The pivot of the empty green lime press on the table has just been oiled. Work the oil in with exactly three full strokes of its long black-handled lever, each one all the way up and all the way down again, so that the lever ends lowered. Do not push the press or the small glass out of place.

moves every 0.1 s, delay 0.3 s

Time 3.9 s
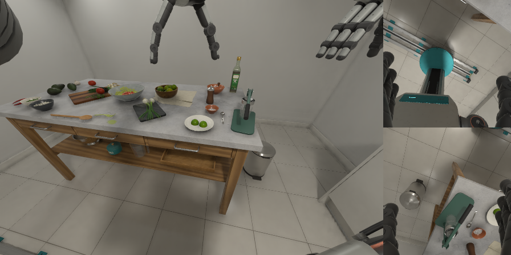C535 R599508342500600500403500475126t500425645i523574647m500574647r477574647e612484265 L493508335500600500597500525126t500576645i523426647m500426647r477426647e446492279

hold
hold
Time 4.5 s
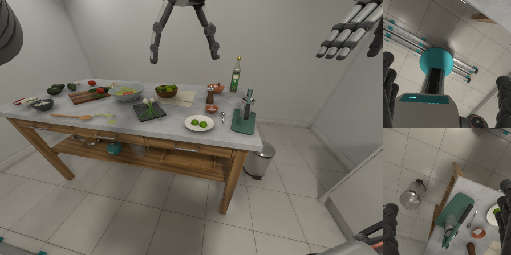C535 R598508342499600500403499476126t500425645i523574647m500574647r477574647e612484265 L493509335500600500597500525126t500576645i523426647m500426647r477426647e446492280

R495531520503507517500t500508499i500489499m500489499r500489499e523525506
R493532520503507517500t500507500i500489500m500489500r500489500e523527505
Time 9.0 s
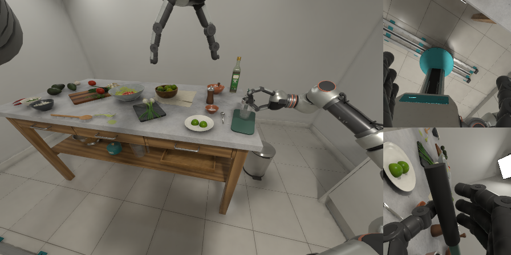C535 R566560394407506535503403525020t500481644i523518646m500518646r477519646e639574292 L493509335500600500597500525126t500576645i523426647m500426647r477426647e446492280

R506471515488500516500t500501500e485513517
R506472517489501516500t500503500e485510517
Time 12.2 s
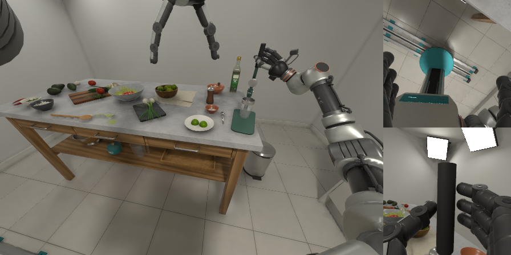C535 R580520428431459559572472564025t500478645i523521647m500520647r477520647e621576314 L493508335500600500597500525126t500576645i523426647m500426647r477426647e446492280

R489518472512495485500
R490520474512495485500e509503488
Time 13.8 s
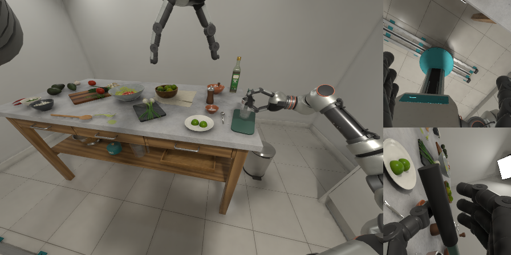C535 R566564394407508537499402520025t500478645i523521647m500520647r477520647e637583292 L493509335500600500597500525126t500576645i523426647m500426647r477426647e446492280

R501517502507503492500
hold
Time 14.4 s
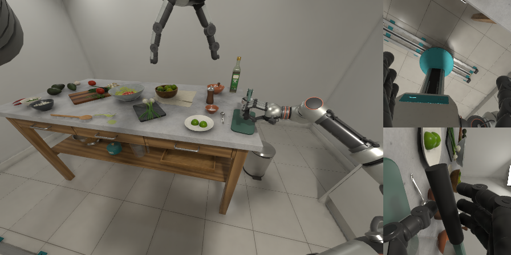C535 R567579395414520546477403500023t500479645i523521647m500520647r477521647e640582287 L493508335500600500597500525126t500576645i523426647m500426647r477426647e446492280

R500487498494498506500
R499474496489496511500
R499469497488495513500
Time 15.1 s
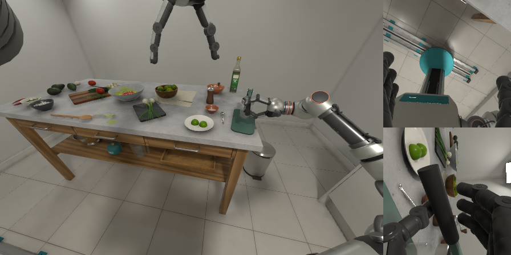C535 R566570393409514540490401512026t500477645i523521647m500520647r477521647e638582289 L493508335500600500597500525126t500576645i523426647m500426647r477426647e446492280

R503468508488498515500
R504469510489499515500t500503499
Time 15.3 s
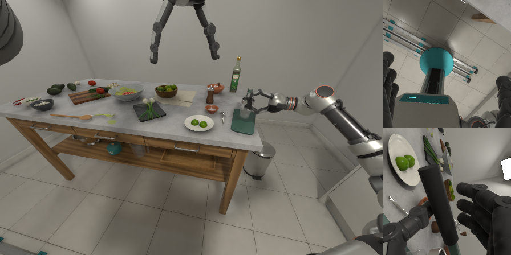C535 R566562394407507536501402522026t500477645i523521647m500520647r477521647e636583292 L493508335500600500597500525126t500576645i523426647m500426647r477426647e446492280

R505470513489500515500
R506471515488500515500
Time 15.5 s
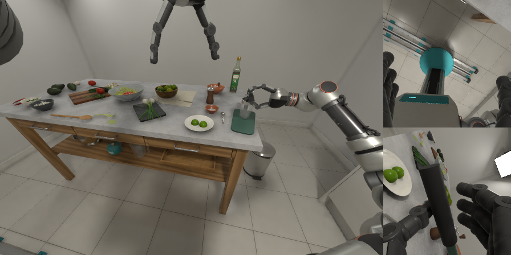C535 R567555395406500534511406531026t500477645i523521647m500520647r477521647e635582295 L493508335500600500597500525126t500576645i523426647m500426647r477426647e446492280

R507472517488500515500
R507474519489502516500
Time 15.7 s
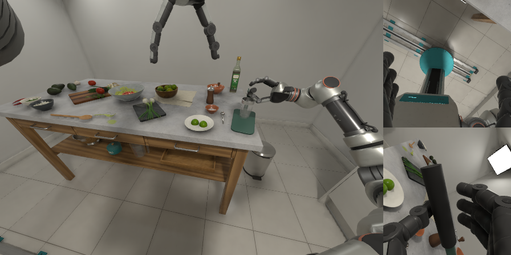C535 R567548397406493533521410539026t500477645i523521647m500520647r477521647e633582298 L493508335500600500597500525126t500576645i523426647m500426647r477426647e446492280

R508475521489503516500
R509477523488503515500
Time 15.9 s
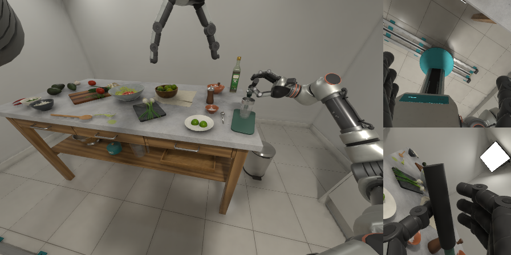C535 R569541400407485534530417547025t500478645i523521647m500520647r477521647e631582301 L493508335500600500597500525126t500576645i523426647m500426647r477426647e446492280

R510479525488503515500
R511482527489504515500e492493511
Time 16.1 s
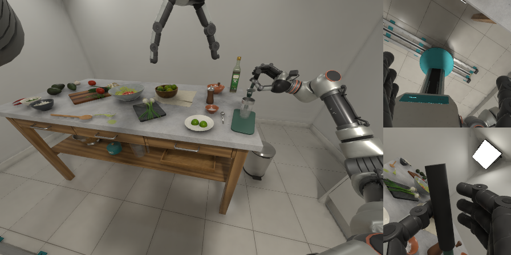C535 R570535404410477536540426554025t500478645i523521647m500520647r477521647e628582304 L493508335500600500597500525126t500576645i523426647m500426647r477426647e446492280

R512484529489506514500
R512486530488507514500
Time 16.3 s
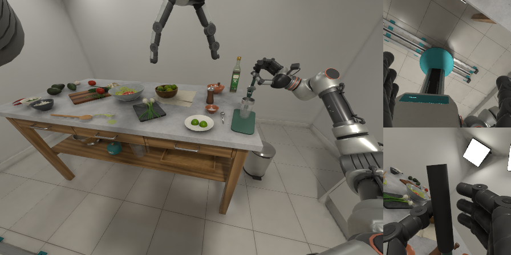C535 R572531408412472539547434558025t500478645i523521647m500520647r477521647e626581308 L493508335500600500597500525126t500576645i523426647m500426647r477426647e446492280

R512488530488507514500t500502500
R513491532488507514500
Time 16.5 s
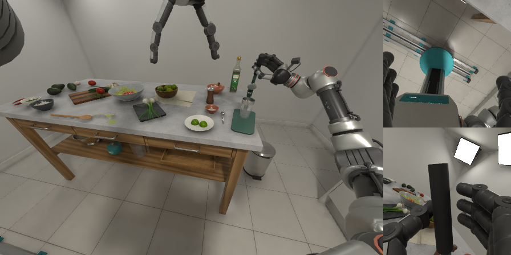C535 R574526414417466544555445563025t500478645i523521647m500520647r477521647e624579310 L493508335500600500597500525126t500576645i523426647m500426647r477426647e446492280

R513494533487508513500
R513497533487509512500
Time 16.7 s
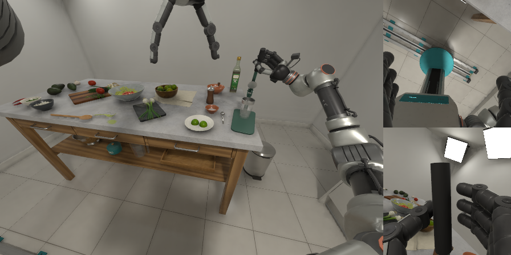C535 R577523420422462550563457565025t500478645i523521647m500520647r477521647e622577313 L493508335500600500597500525126t500576645i523426647m500426647r477426647e446492280

R514500533487509512500
R514504534487510511500t500500499
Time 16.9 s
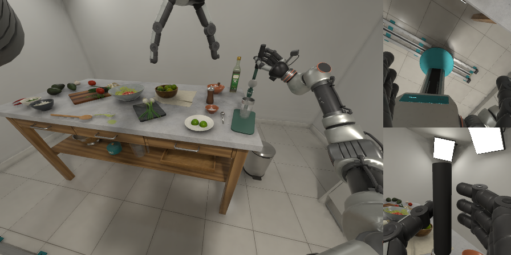C535 R581520429431458559571473565024t500479645i523521647m500520647r477521647e620576315 L493508335500600500597500525126t500576645i523426647m500426647r477426647e446492280

R512507532487510509500
R508505520492507506500t500499500
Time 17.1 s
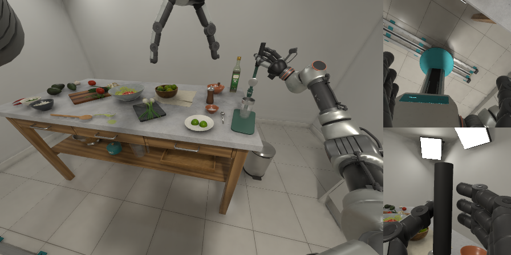C535 R584519437438459567577486563024t500479645i523521647m500520647r477521647e618573318 L493508335500600500597500525126t500576645i523426647m500426647r477426647e446492280

hold
Rt500499501
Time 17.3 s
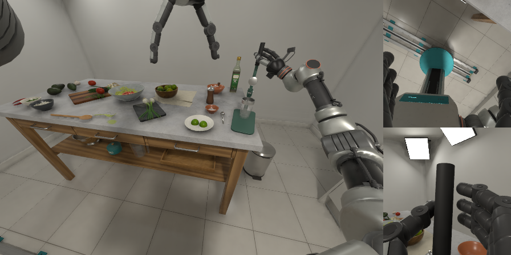C535 R587520444446461575581499558023t500479645i523521647m500520647r477520647e616570320 L493508335500600500597500525126t500576645i523426647m500426647r477426647e446492280

hold
hold
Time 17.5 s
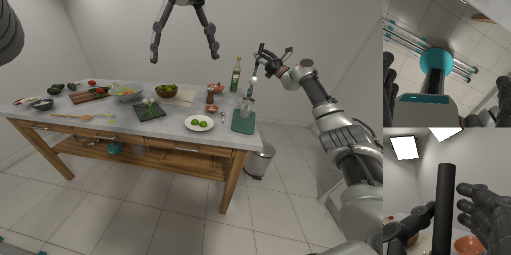C535 R589521449452463580584507554024t500479644i523521647m500520647r477521647e615568321 L493508335500600500597500525126t500576645i523426647m500426647r477426647e446492279

hold
R494497486505496495500e505504496
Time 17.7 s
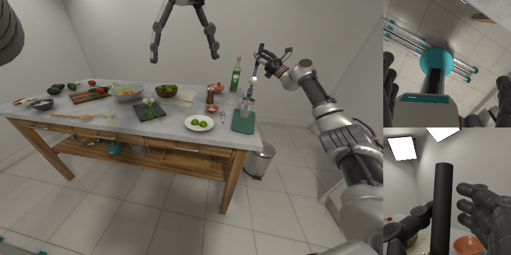C535 R589521450453463580584508553025t500478645i523521647m500520647r477521647e615568321 L493508335500600500597500525126t500576645i523426647m500426647r477426647e446492280

R489495471511492491500e509512490
R488495465513491489500
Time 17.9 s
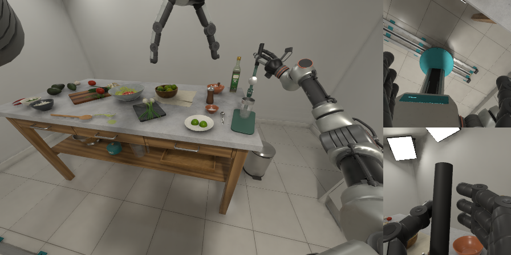C535 R589521450453463580584508553025t500478645i523521647m500520647r477521647e615568321 L493508335500600500597500525126t500576645i523426647m500426647r477426647e446492280

R487498465514491488500
R486502466514491488500
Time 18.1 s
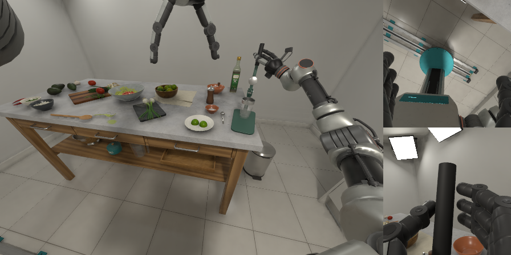C535 R588521447450463578583504555025t500478645i523521647m500520647r477521647e616569320 L493508335500600500597500525126t500576645i523426647m500426647r477426647e446492279

R486505466513491487500
R487508467512492486500
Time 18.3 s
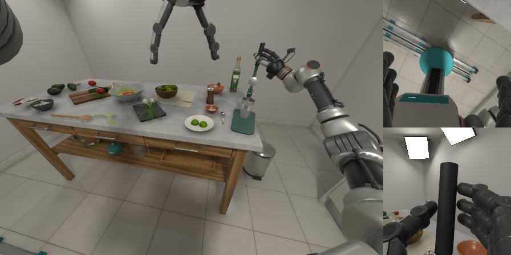C535 R585520440442460571580492560025t500478645i523521647m500520647r477521647e619572318 L493509335500600500597500525126t500576645i523426647m500426647r477426647e446492280

R487511468513493486500
R488514469513493486500e508507490
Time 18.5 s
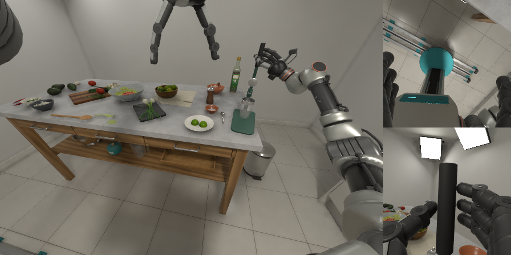C535 R582520432435458563575478563025t500478645i523521647m500520647r477521647e620575315 L493509335500600500597500525126t500576645i523426647m500426647r477426647e446492280

R489516471512494486500
R489518472512494485500t500500499
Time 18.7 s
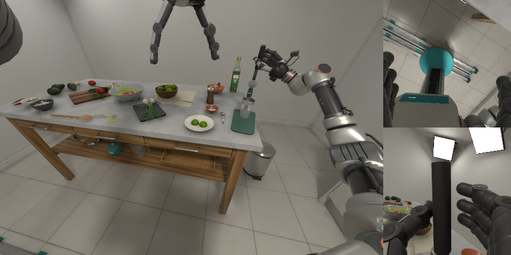C535 R579522425427460556568465564025t500478645i523521647m500520647r477521647e622578313 L493509335500600500597500525126t500576645i523426647m500426647r477426647e446492279

R490521473512495484500
R491523476512496484500t500501499
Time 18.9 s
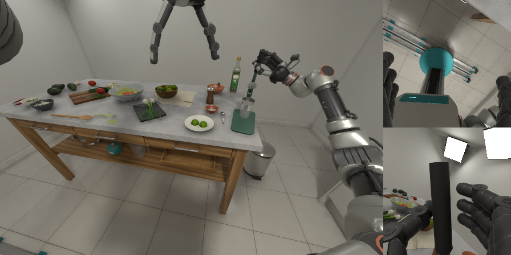C535 R576524419423462551563456563025t500478645i523521647m500520647r477520647e624579311 L493509335500600500597500525126t500576645i523426647m500426647r477426647e446492280

R492524478512497485500
R493526479512498485500
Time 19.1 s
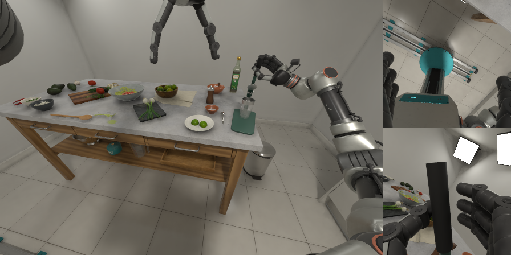C535 R573528411416468543553441560026t500477645i523521647m500520647r477521647e626581308 L493508335500600500597500525126t500576645i523426647m500426647r477426647e446492280

R494528481512498484500t500503499e510500486
R495529484512499484500e510498487
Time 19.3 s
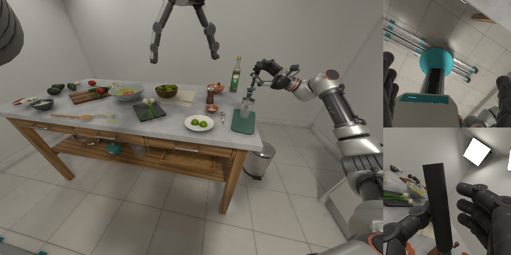C535 R572532407412473540547432557026t500477645i523521647m500520647r477520647e628582305 L493508335500600500597500525126t500576645i523426647m500426647r477426647e446492280

R495529486512500484500
R496530488512500484500
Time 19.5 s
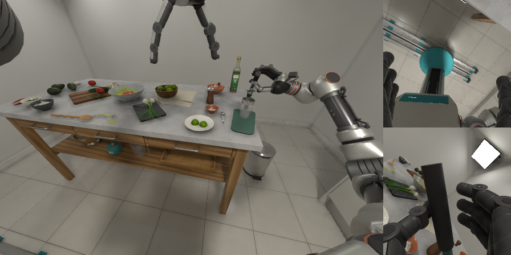C535 R569539402409481536536421549026t500476645i523521647m500520647r477521647e630583302 L493508335500600500597500525126t500576645i523426647m500426647r477426647e446492280

R497531490512501484500t500503500
R498531493512502485500
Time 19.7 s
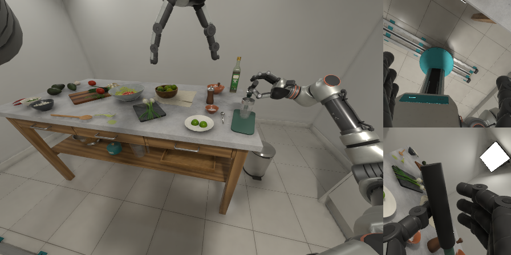C535 R568546398407489534525413542026t500477645i523521647m500520647r477521647e632583299 L493509335500600500597500525126t500576645i523426647m500426647r477426647e446492280

R499531495512502485500t500503500
R500531498512503486500t500503499e508497488
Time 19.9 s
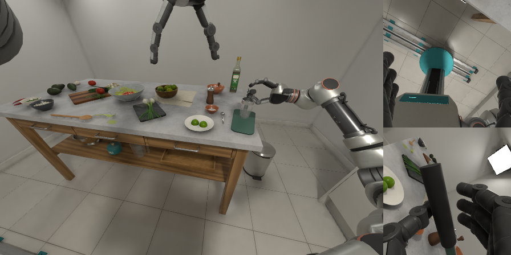C535 R567551396406495534518408536026t500477645i523521647m500520647r477521647e634583296 L493509335500600500597500525126t500576645i523426647m500426647r477426647e446492280

R501531500513504486500
R501531502513504486500
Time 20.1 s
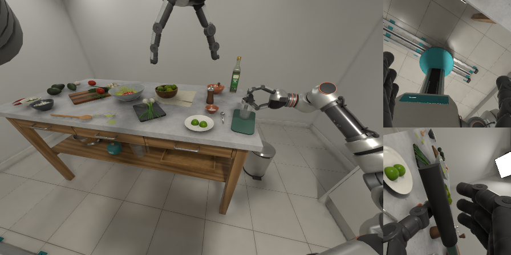C535 R566560394407505536504403524025t500478645i523521647m500520647r477521647e636583293 L493509335500600500597500525126t500576645i523426647m500426647r477426647e446492279

R502528503511504487500
R502517502507503492500
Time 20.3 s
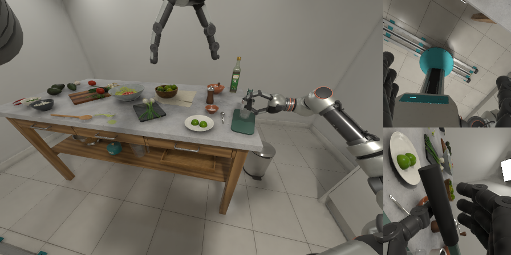C535 R566567394408511538494401515025t500478645i523521647m500520647r477521647e637583290 L493508335500600500597500525126t500576645i523426647m500426647r477426647e446492280

hold
Rt500499500
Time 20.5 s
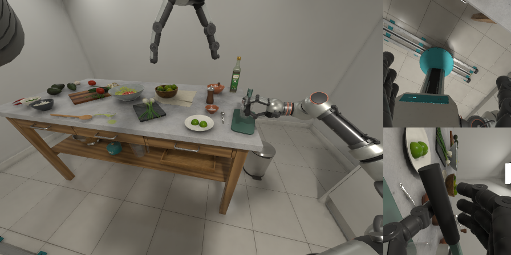C535 R566572394410515542487401508024t500479645i523521647m500520647r477521647e639583288 L493508335500600500597500525126t500576645i523426647m500426647r477426647e446492280

hold
R500498500499500501500t500498501
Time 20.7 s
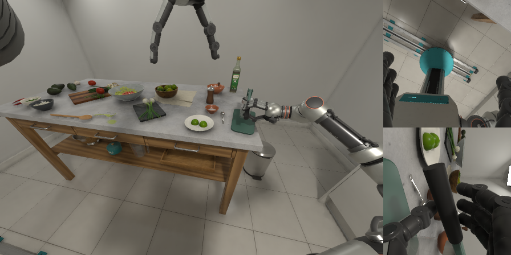C535 R567578395413520546478403500023t500480644i523521647m500520647r477521647e639583287 L493508335500600500597500525126t500576645i523426647m500426647r477426647e446492280

R499487498494498505500
R498475496489496511500
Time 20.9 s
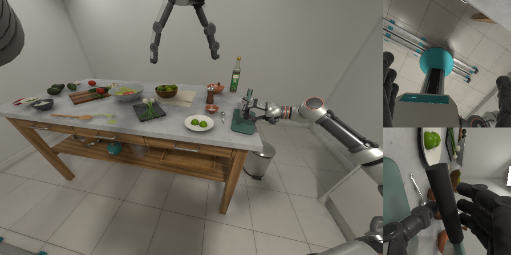C535 R567578395413520546477403499023t500480644i523521647m500520647r477521647e639583287 L493508335500600500597500525126t500576645i523426647m500426647r477426647e446492280

R498469497487496513500
R500468499488496514500e495498510
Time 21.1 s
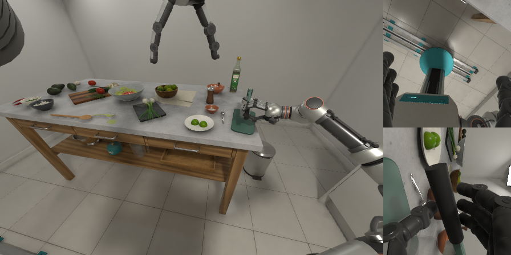C535 R567578395413520546478403500024t500479644i523521647m500520647r477521647e639583287 L493508335500600500597500525126t500576645i523426647m500426647r477426647e446492280

R501468501488496515500t500502499
R501469503488496515500
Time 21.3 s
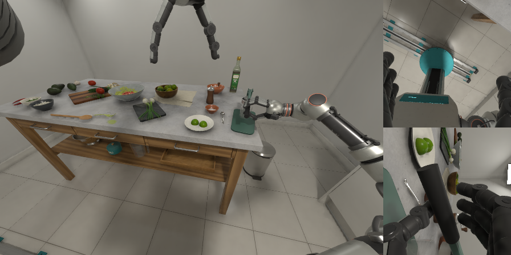C535 R566573394411516542486401508026t500477645i523521647m500520647r477521647e638583288 L493508335500600500597500525126t500576645i523426647m500426647r477426647e446492280

R502469506488497515500
R503468508488498515500
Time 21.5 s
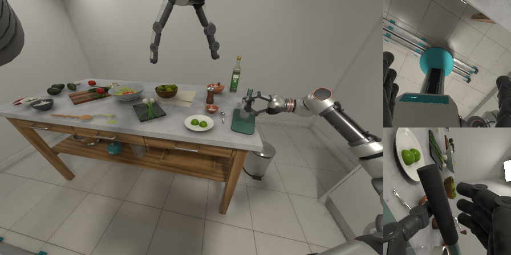C535 R566567394409513539493401515026t500477646i523521647m500520647r477521647e637582291 L493508335500600500597500525126t500576645i523426647m500426647r477426647e446492279

R504469510488499515500t500502499
R505470512488499515500
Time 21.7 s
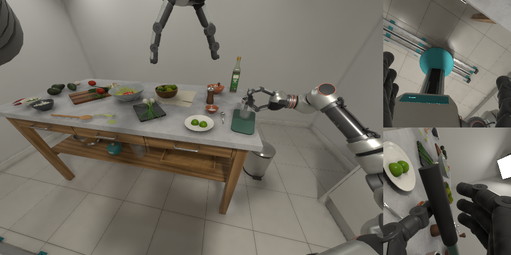C535 R566559394406504535506404526026t500477645i523521647m500520647r477521647e636583294 L493508335500600500597500525126t500576645i523426647m500426647r477426647e446492280

R505471515489500515500t500503499e491497514
R506472517489501515500e492496512
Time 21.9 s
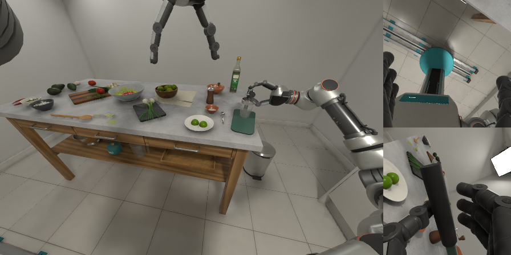C535 R567552396406496533516408535026t500477645i523521647m500520647r477521647e634583297 L493508335500600500597500525126t500576645i523426647m500426647r477426647e446492279

R508474519488502515500e492497511
R509475521488502516500e491497512
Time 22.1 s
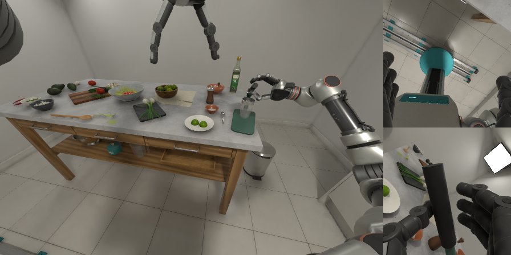C535 R568546398406491533523412542026t500477645i523521647m500520647r477521647e631583300 L493508335500600500597500525126t500576645i523426647m500426647r477426647e446492280

R509477523489503516500t500502500
R510479525489504515500
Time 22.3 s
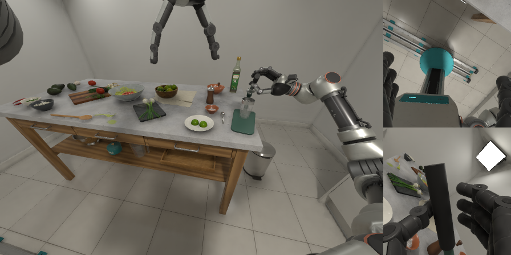C535 R569540401408483534533419549025t500478645i523521647m500520647r477521647e629582303 L493508335500600500597500525126t500576645i523426647m500426647r477426647e446492279

R511481527488505514500
R511484528488505514500
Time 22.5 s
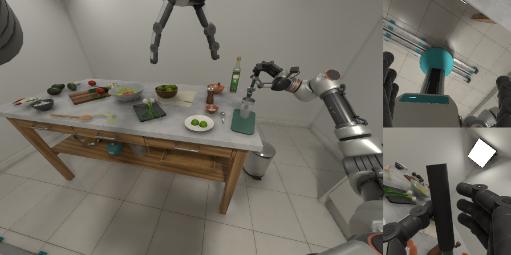C535 R571534405410476537542429556025t500478645i523521647m500520647r477521647e627581306 L493508335500600500597500525126t500576645i523426647m500426647r477426647e446492280

R512486529488506515500
R512489531488507514500
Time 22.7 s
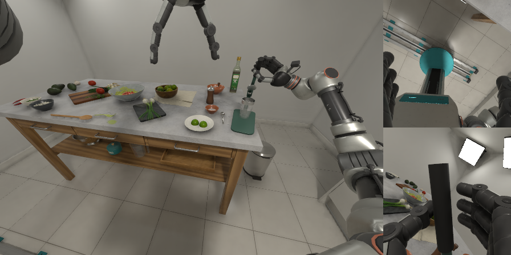C535 R574528412416468543553442562024t500478645i523521647m500520647r477521647e625580309 L493509335500600500597500525126t500576645i523426647m500426647r477426647e446492280

R513491532488508513500t500501500
R513494533488508513500
